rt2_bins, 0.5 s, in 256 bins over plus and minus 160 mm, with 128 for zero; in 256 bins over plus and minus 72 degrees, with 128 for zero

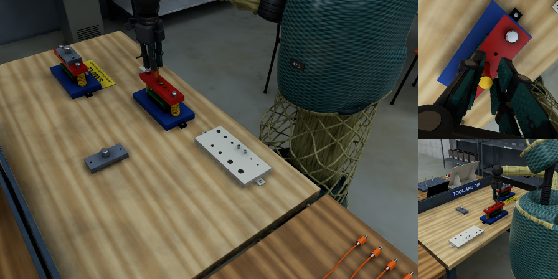R 575 -330 998, 0 -1 -100, -95 -30 0, 19. Base. Camera 1162 624 1632, -50 -56 -67, -75 66 1

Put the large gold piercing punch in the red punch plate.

0 128 128 122 128 128 128 255 128 128 128
